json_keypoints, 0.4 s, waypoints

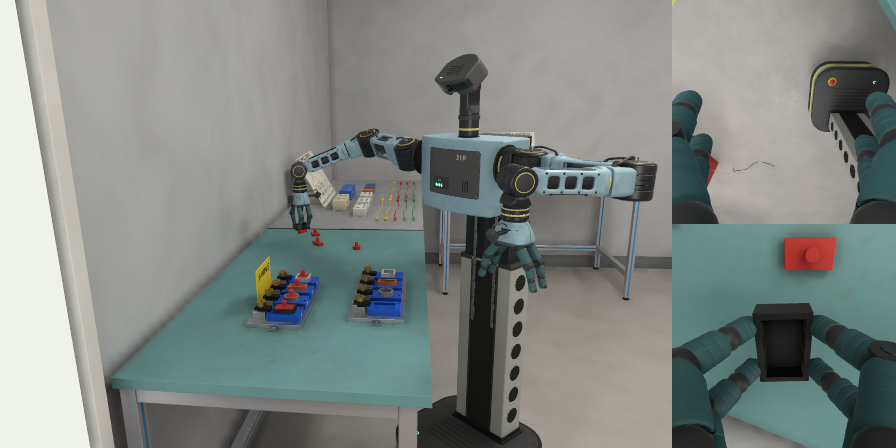R 239 -688 92, 0 0 -100, 17 99 0, 34, tips 19 -25 130, 19 25 131, -19 25 131, -19 -25 131. L 372 398 200, 0 0 -100, 0 -100 0, 112, tips 19 66 131, 19 -66 131, -19 -66 131, -19 66 131. Base. Camera 1345 1060 621, -57 -78 -25, -80 60 -3
{"right": {"points": [239.1, -687.7, 212.4, 234.7, -714.0, 92.4, 243.9, -661.1, 92.4], "thumb": [18.5, -25.4, 130.2], "index": [18.6, 24.6, 131.0], "middle": [-18.6, 25.0, 130.6], "ring": [-18.6, -25.0, 130.8]}, "left": {"points": [372.6, 397.8, 319.7, 372.4, 332.2, 199.5, 372.2, 463.9, 199.8], "thumb": [18.6, 66.1, 131.0], "index": [18.6, -66.1, 131.0], "middle": [-18.6, -66.1, 131.0], "ring": [-18.6, 66.1, 131.0]}, "base": [0.0, 0.0, 0.000]}

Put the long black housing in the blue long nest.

{"right": {"points": [282.7, -531.1, 250.5, 289.4, -549.3, 130.5, 275.4, -513.1, 130.5], "thumb": [18.5, -8.3, 124.6], "index": [18.6, -4.2, 119.0], "middle": [-18.6, -3.1, 118.9], "ring": [-18.6, 3.6, 119.0]}, "left": {"points": [372.6, 398.7, 319.3, 372.6, 332.8, 199.4, 372.4, 464.5, 199.3]}, "base": [0.1, 0.0, 0.000]}
